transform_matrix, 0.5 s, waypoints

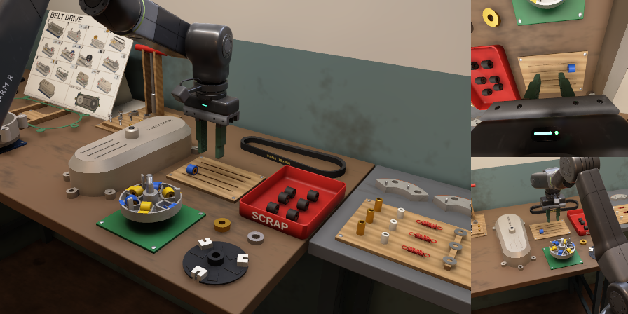R 637 -287 90, -1 0 -100, 52 85 0, 36. Camera -243 -365 497, 90 3 -43, 4 -100 2
matrix: -0.852 0.524 -0.007 0.637 0.524 0.852 0.001 -0.287 0.007 -0.003 -1.000 0.090; gripper: 0.036

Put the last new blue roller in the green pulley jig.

matrix: -0.852 0.524 0.001 0.674 0.524 0.852 0.000 -0.240 -0.001 0.001 -1.000 0.062
